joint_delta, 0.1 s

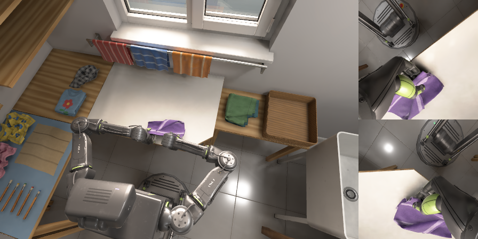R joints 78 31 -87 118 66 -91 -94, 440 -88 836, 77 0 -64, -64 1 -77, 0, tips 13 37 125, 20 51 126, 3 49 125, -13 47 122, -28 49 109. L joints 85 33 -93 120 70 -86 -92, 435 99 842, 77 0 -64, 64 0 77, 17, tips 15 -31 124, 21 -63 125, 4 -64 125, -13 -61 122, -28 -64 109. Torso joints 333. Base. Camera 148 -242 1887, 36 16 -92, 25 -97 -7

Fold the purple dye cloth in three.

R499500500506499498506500t505529487i500483493m501494497r500500500l500500500 L501501501506501497505502t500502500i500500500m500500500r500498500l501498499 B500500500
